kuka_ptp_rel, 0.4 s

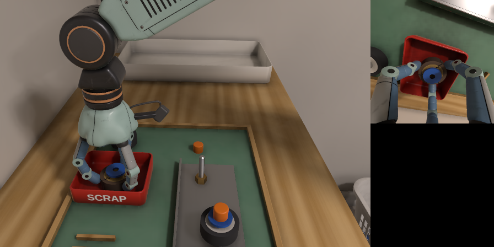R joints -9 42 67 -2 61 -75, 592 98 43, -1 0 -100, 9 100 0, 54, tips 0 -34 147, 31 19 147, -30 17 146. Torso joints 211. Base. Camera 389 488 422, 16 -83 -54, -98 -19 1

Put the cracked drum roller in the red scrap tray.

GRIP(66.6)
SET_thumb({thumb_x 0.0, thumb_y -7.8, thumb_z 0.6})
SET_index({index_x 6.7, index_y 3.8, index_z 0.7})
SET_middle({middle_x -6.7, middle_y 3.8, middle_z 0.6})
